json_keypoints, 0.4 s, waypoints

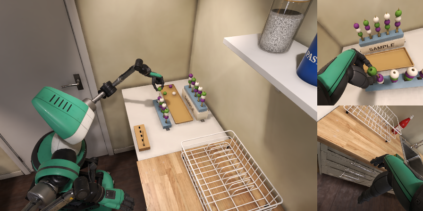R 401 -356 93, 0 0 -100, 100 0 0, 96, tips 15 -12 123, 21 106 124, 4 106 125, -13 107 122, -28 104 102. L 643 366 155, 15 -30 -94, -90 -43 -1, 12, tips 15 -29 124, 15 -66 125, 6 -44 65, -10 -42 58, -22 -41 52. Base. Camera 541 -723 988, 7 74 -67, 100 -9 0
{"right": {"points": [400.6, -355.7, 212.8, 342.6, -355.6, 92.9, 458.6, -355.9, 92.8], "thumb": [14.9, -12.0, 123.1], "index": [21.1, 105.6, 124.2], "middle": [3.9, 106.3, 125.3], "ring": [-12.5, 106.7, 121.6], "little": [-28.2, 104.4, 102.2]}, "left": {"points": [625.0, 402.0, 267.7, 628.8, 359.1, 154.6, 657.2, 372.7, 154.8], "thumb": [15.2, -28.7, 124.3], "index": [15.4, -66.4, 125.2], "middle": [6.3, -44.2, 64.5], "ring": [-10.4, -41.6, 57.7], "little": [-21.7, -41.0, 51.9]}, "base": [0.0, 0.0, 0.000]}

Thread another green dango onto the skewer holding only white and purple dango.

{"right": {"points": [400.9, -355.5, 212.2, 342.9, -355.5, 92.2, 458.9, -355.5, 92.2]}, "left": {"points": [626.1, 391.9, 261.7, 635.1, 351.5, 148.6, 653.1, 360.1, 148.8], "thumb": [16.0, -35.8, 122.7], "index": [16.1, -59.4, 123.2], "middle": [6.3, -44.3, 64.5], "ring": [-10.5, -41.8, 57.6], "little": [-21.0, -40.2, 52.4]}, "base": [-0.1, -0.1, 0.000]}
